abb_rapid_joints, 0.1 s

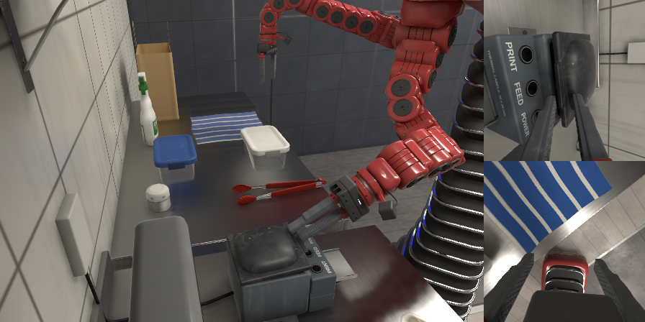R joints 2 36 -15 1 10 -37 31, 667 59 199, -1 0 -100, 0 -100 0, 80. L joints 79 12 25 21 82 -24 -125, 205 798 123, 61 61 -51, 36 37 86, 22. Torso joints 720. Camera 9 1304 563, 47 -75 -47, -85 -53 -2
T_ROB_R: MoveAbsJ [2.0,36.1,-15.5,1.3,10.4,-36.9,31.1], vmax, fine, tool0;
T_ROB_R: g_MoveTo 80.0;
T_ROB_L: MoveAbsJ [78.8,12.0,24.7,20.8,81.5,-24.2,-124.7], vmax, fine, tool0;
T_ROB_L: g_MoveTo 22.3;
Set_torso [719.8];

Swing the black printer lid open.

T_ROB_R: MoveAbsJ [1.7,36.1,-15.3,1.2,10.3,-36.9,31.0], vmax, fine, tool0;
T_ROB_L: MoveAbsJ [76.2,13.5,26.5,21.0,79.5,-25.9,-119.1], vmax, fine, tool0;
T_ROB_L: g_MoveTo 21.3;
